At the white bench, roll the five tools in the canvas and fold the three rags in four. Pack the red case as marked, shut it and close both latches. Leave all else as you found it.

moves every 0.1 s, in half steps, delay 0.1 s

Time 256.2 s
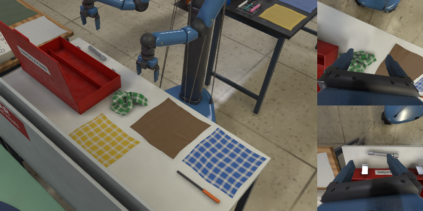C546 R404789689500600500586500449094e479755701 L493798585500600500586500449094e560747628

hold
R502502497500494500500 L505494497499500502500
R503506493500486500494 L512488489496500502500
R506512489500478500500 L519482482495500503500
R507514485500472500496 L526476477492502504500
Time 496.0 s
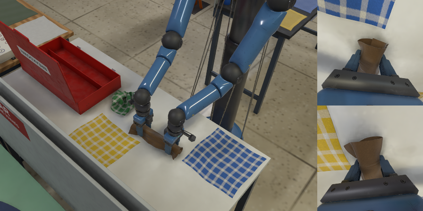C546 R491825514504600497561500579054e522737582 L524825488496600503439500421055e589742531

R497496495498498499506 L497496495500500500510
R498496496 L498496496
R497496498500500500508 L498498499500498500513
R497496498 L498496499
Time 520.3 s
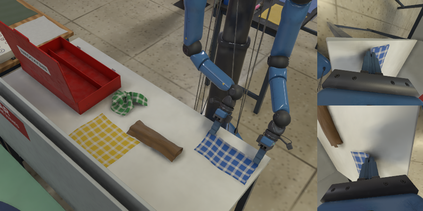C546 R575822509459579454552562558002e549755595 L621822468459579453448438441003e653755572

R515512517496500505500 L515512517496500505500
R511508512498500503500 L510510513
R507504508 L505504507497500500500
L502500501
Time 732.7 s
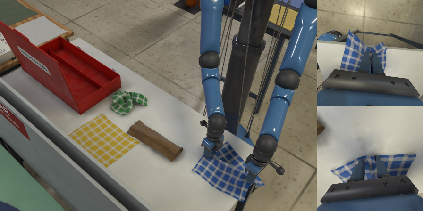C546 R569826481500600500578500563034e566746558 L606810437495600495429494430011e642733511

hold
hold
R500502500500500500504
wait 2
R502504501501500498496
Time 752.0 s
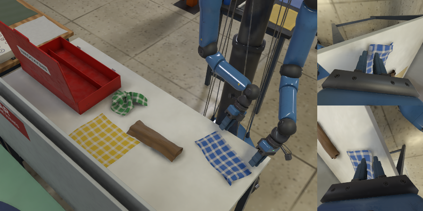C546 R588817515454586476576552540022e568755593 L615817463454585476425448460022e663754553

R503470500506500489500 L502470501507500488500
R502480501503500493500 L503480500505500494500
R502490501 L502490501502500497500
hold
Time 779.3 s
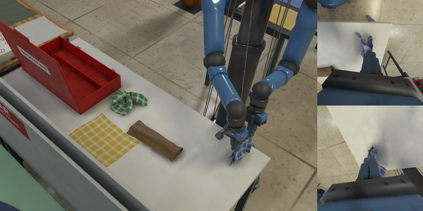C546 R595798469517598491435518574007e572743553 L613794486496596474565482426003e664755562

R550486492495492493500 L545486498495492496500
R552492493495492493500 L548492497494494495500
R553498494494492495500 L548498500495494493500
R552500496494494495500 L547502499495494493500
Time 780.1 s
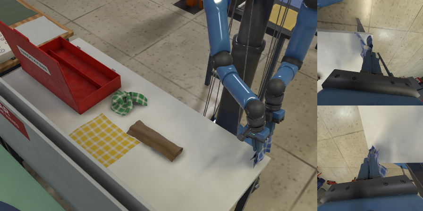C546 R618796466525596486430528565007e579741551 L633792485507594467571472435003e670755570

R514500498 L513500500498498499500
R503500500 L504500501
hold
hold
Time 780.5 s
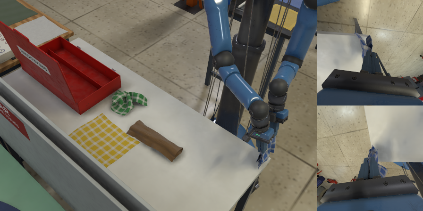C546 R622796466526595485429529564007e580740550 L637792485508594466571471437003e671755572

hold
hold
hold
hold
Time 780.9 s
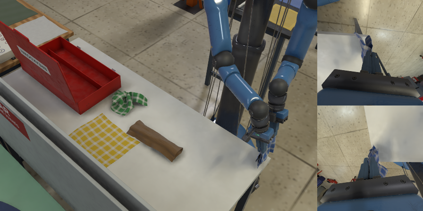C546 R621796466526595485429529564007e580740550 L637792485508594466571471437003e671755572

hold
hold
hold
hold
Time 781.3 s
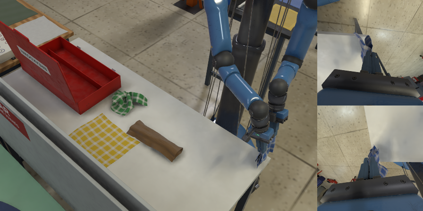C546 R621796466526595485429529564007e580740550 L637792485508594466571471437003e671755572

hold
hold
R494508501498500499500 L496510502500500497500
R490520503498500496500 L489520504498500496500
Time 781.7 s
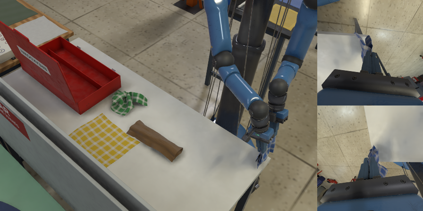C546 R621796466526595485429529564007e580740550 L637792485508594466571471437003e671755572

R485528506495500493500 L484528508494500495500
R481530511493498492500 L481530511492500494500
R480528515493498492500 L479530517493500492500
R479526517492500491500 L478528521492500491500
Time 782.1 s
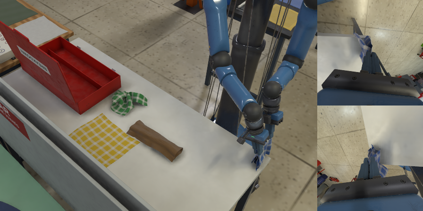C546 R618802467530594483430534562007e578743554 L634798486512592463570465438003e672755573

R479526519490500490500 L478526521492500491500
R479526519490500490500 L478528521492500491500
R478528518492502491500 L479528519492500491500
R481528518492500491500 L479528519492500491500
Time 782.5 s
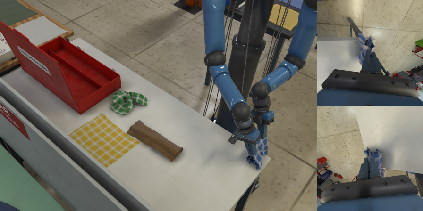C546 R614807471537590477432543560007e573748562 L629804491519588457567457440003e674755572

R481528518490500490500 L479528519492500491500
R481528518490500490500 L479528519490500490500
R478528518492500491500 L478528521492500491500
R478528518492500491500 L478528521493500492500
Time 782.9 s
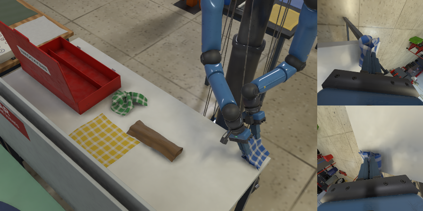C546 R609814475544585471436552557007e569751570 L624811495525583451564447444003e674755570

R478526518492500491500 L479528519493500492500
R479526519493500492500 L479528519493500492500
R481524518493500492500 L479524519492500491500
R482522516492500491500 L481522518493500489500
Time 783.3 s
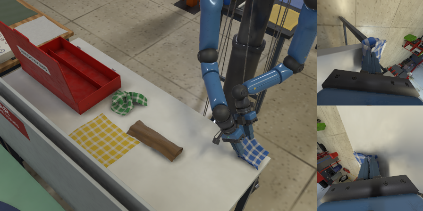C546 R604820479549580466440559553007e567753576 L619817499530579446560440447003e671755567

R484516513492500491500 L483516515493500492500
R487512510494500495500 L487512513495500493500
R493506505
R499502502498500499500
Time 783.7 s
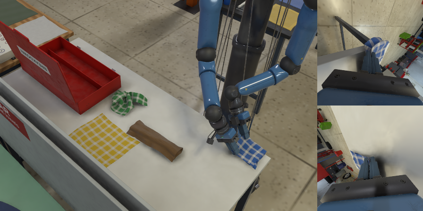C546 R601824482554575462444566550007e565754580 L615821503535573442556434450004e666755565

hold
hold
hold
R504490495503502505500 L504492495505498504500
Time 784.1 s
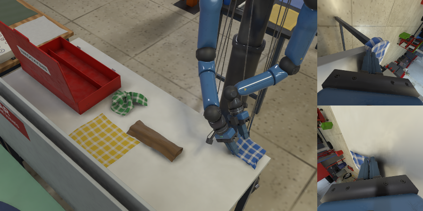C546 R601824483554575461444566549007e565754581 L615821503535574442556434450004e666755565

R507480488507502511500 L509482489511498506500
R512470482510502513500 L515472484515496507500
R513466480510502516500 L519466479518494509500
R513464477512502517500 L519464477517494511500
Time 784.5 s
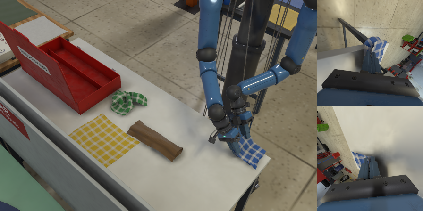C546 R602820481548580464440560553007e566753578 L617818501533579448559440447003e668755566

R513464477512502517500 L519464477517496511500
R514464476512502514500 L517464475515498510500
R514464473510500513500 L516464474512498510500
R512464472511500512500 L514464473511498509500
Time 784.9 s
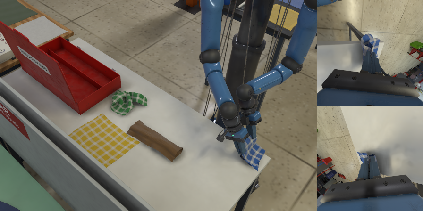C546 R605812475537588471435547559007e569751571 L621810495527588461566453441003e668755566

R512464472510500510500 L514464473510500510500
R511464473510500510500 L515464471510500510500
R511464473510500510500 L515462471508500509500
R512464472510500510500 L512464472508500509500
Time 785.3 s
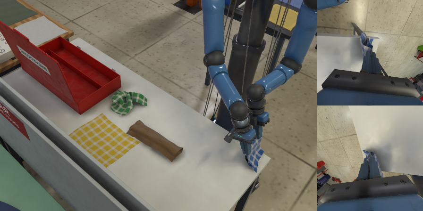C546 R608805469530593478431537562007e573747560 L624802489520593468569464438003e667755565

R511466468508500512500 L512468469510498510500
R508472468508500509500 L511472468508498509500
R505478468508500509500 L506478467507500508500
R502484471507500508500 L504482470506500505500
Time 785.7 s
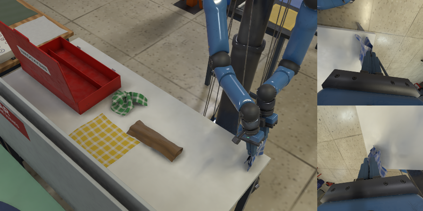C546 R611797462522596484429527565007e577740549 L627794482513596474572473436003e664755561

R503488477503500505500 L505488478506500505500
R502492488 L503492490
R500496497502500501500
hold
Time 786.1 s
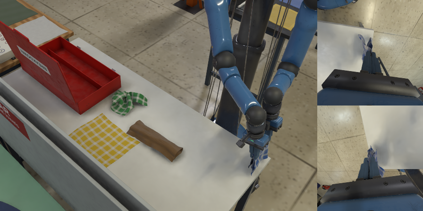C546 R611795457518598488428522565007e580734542 L628792477509597478573479435003e661755556

hold
hold
hold
hold
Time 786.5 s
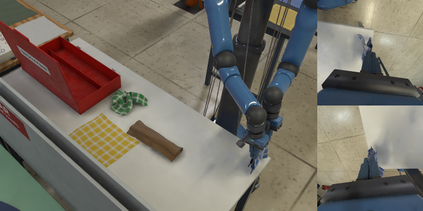C546 R611795458518598488427521566007e580734541 L628791477509597478573478435003e661755556

hold
hold
hold
hold
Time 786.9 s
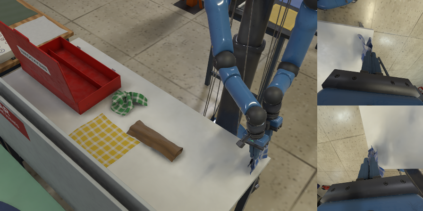C546 R611795457518598488427521566007e580734541 L628791477509597478573478435003e661755556

hold
R490500510 L490500510
R479500519 L478502521
R469500529 L469500529
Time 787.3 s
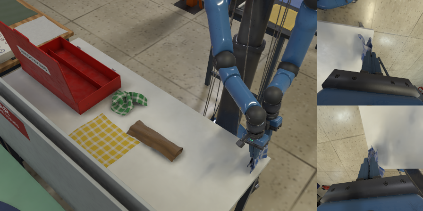C546 R610795458518598488427521566007e579735542 L627792477509597478573478435003e661755556

R463498534 L464500535502500501500
R461500536 L462500538
R461500536 L460500537
R463502534502498501500 L461500536502500501500
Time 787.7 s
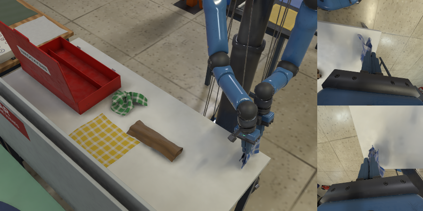C546 R603795465518598488427521566007e575741550 L619792485509597478573478435003e661755558

R463502534 L463502537
R463500534 L463502537503500502500
R463500537 L463500537
R463502537500500503500 L464500538
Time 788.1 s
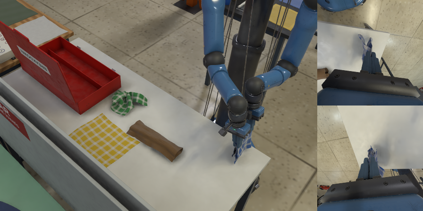C546 R594795473517598489427521565007e571746558 L610792493508597479573480435003e661755559

R464502538 L466502539502500501500
R464502538502500501500 L466502539
R464502538 L466502539503500502500
R464502538502500501500 L466502539
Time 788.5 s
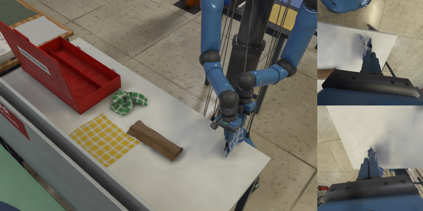C546 R586796482516598489427519565007e568750567 L602792501508598479573480435003e659755560

R464504538503500502500 L464502538
R464504538 L464502538502500501500
R464502538502500501500 L466502539503500502500
R464502538500500503500 L466502539
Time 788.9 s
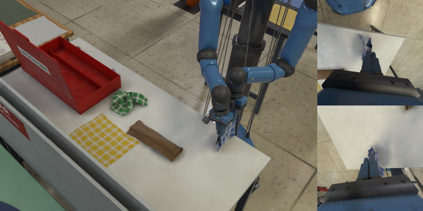C546 R578796490515598490426518565007e565752575 L594793510507598481574482435003e657755560

R464502538500500503500 L466502539503502502500
R464502538503500502500 L466502539
R466504537503500502500 L467504538502500504500
R476508530505500507500 L476508530505500507500
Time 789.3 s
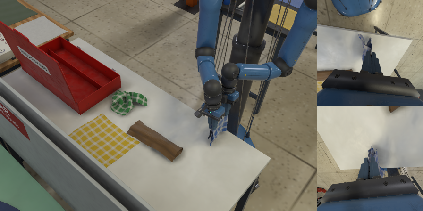C546 R570797499514599491426516565007e564754583 L587794518505598482573484434003e655754560

R488512521510500510500 L490512522510500510500
R505520509515500517500 L507520511515500517500
R520528498518500519500 L522528497519500521500
R529528490518500519500 L531528487518500519500
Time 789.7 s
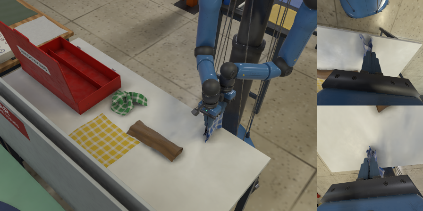C546 R567800504506600498425506566007e564754584 L584797523498599489574494433003e657755561

R531528484515500517500 L535528482515500517500
R529530482512500514500 L533530481512500514500
R528530484510500513500 L531532481510500513500
R527530483510500510500 L529532480510500510500
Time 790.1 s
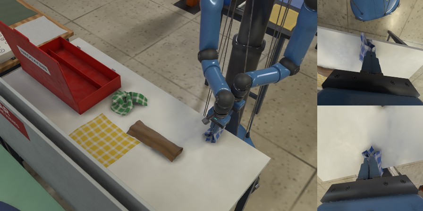C546 R574807501493599510426488566006e567752575 L591803520484599501574512434003e665755564

R526532480510500510500 L529532480510500510500
R529532480510500510500 L531534481510500510500
R531532481508500509500 L532534482508500509500
R531532481507500508500 L532534482508500509500
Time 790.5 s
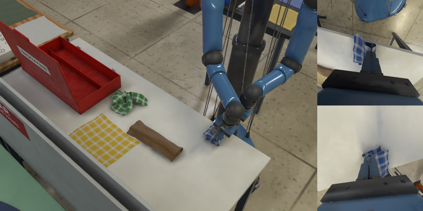C546 R580814497485597518427477565006e572748564 L597811515476597508572523435003e668755567

R529532482507500508500 L532532482508500509500
R528528484507500508500 L531528484507500508500
R527524486505500507500 L527526486505500507500
R521520486503500505500 L523522487505500504500
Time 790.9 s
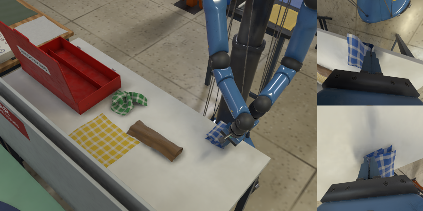C546 R587821493478595523429468563006e578742553 L604818511469594514570532437003e669755568

R516514490505500504500 L519514489505500504500
R509506495 L511506493
hold
hold
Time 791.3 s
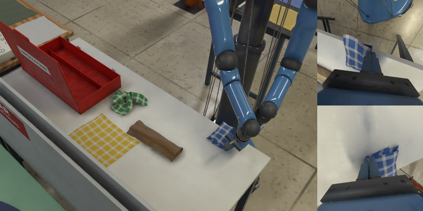C546 R591824491475593527430464562006e582735544 L608821509466593517569536438003e668755567

hold
hold
hold
R501498498e499508504
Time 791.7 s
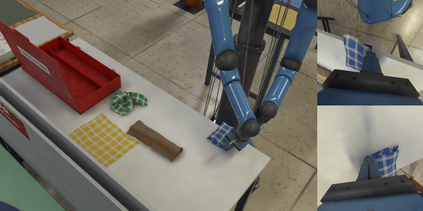C546 R590824491475593526430464562006e582735544 L608821509467593516569536438003e668755567

Re498520509 Le500514503
Re496534515 Le502522504
Re495542516 Le502528504
Re495544516 Le500532503
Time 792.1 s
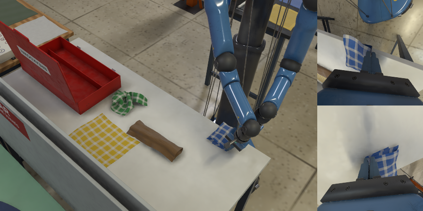C546 R591824491476593526430464562006e582739546 L608821509467593516569536438003e668758568

Re496546515 Le502536501
Re496544512 Le502536501
Re498538509 Le500532500
Re498530506 Le500526500
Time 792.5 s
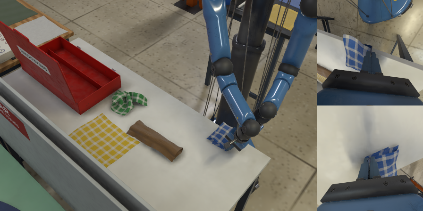C546 R591824491476593526430464562006e581750549 L608821509467593516569536438003e669766568

Re499522504 Le500520500
R499502502
R498502499
hold
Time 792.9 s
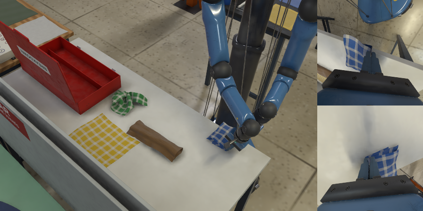C546 R591824491475593526430464562006e580755550 L608821509467593517569536438003e668770568

R500500500
hold
hold
R500492500 L502494501
R500484500497500500500 L502484501498498499500
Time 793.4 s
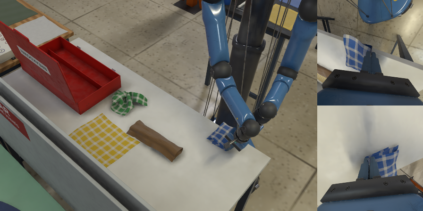C546 R591824491475593526430464562006e580754550 L608821509467593517569536438003e668770568

R501476498 L502476501
R501472498498500499500 L502472501498500499500
R501470498 L504472498
R504474495 L505474497
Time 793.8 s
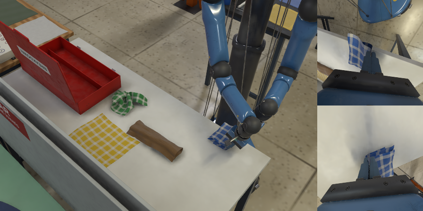C546 R591820491476594525430466563006e580755551 L608816509467593515570535438003e669770568

R509488492 L509488492
R512504489502500501500 L513504487503500500500
R514514486503500502500 L516514487
R517518485 L516518487503500502500
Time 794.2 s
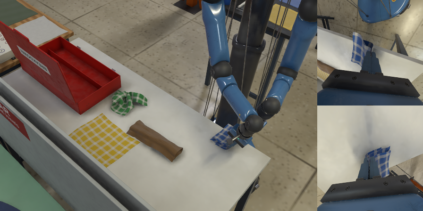C546 R593817489476594525430465562006e581754550 L610814507467593516570535438003e668770567

R517518485500500503500 L516520487
R516518487502500504500 L518518487500500503500
R516518487 L517518488500500503500
R513516487502500501500 L514516488502500501500
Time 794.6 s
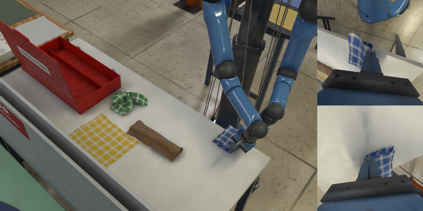C546 R596821486473593527431462562006e585748543 L614818504466592517569537438003e667770566

R510512490 L510512490502500501500
R509508492 L508510493502500501500
R504504495500500500500 L505506497
hold
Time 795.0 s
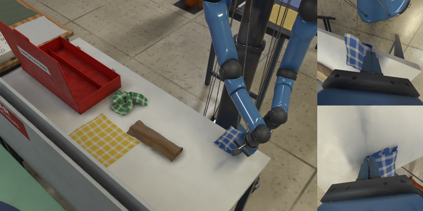C546 R599824484473592528431461561006e588743538 L617821502464592518569539439003e667770565

hold
R500500500
R500500500500500500515 L500500500500500500514
hold
hold
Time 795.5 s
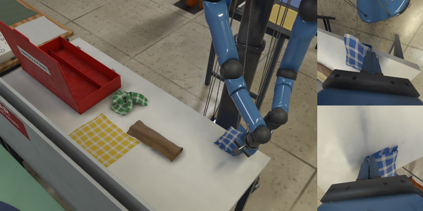C546 R599824483473592528431461561006e588742537 L617821501464592518569539439003e667770565

hold
L499498502
hold
hold
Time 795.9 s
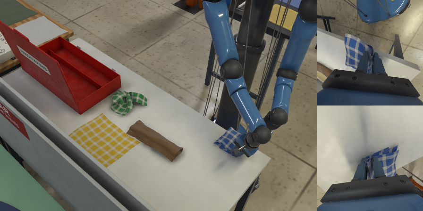C546 R599824483473592528431461561021e588742537 L617821501464592518569539439017e667770565

hold
R505494497498500499500 L507494495498500499500
R512486492497500495500 L510486490497502495500
R516480487493500489500 L514478486492502491500
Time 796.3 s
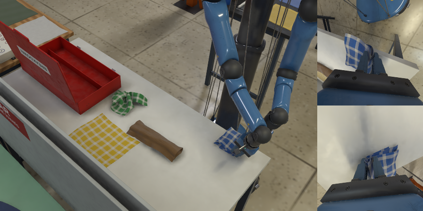C546 R600823483474593527431462562021e588742537 L618820501465592517569538439017e667770565

R517478485490500490500 L517476485490500490500
R517474485490500490500 L516474487492500488500
R518472484490500487500 L516472487490500487503
R513472487488500486500 L513470487488500486500
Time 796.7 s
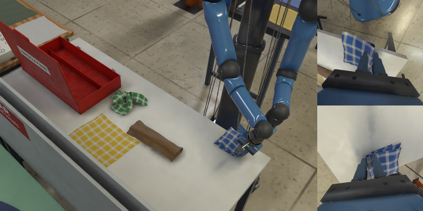C546 R604818479482596520428473564021e587745540 L621815497473596511572527436017e666770564

R510472490487500484504 L507470491487500484507
R502472494485500483500 L500470497484500485500
R496470499485500483507 L493470502484500485510
R493470502487500484500 L492470504485500483500
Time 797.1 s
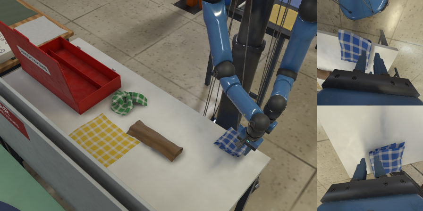C546 R605812477494599510426489566028e583751546 L622808496485599500574512434027e666770565

R493474502487500484500 L493472502487500484500
R494480501489500488500 L494478501490500487500
R497484500492500491500 L494484501492500491500
R498490499 L497492500
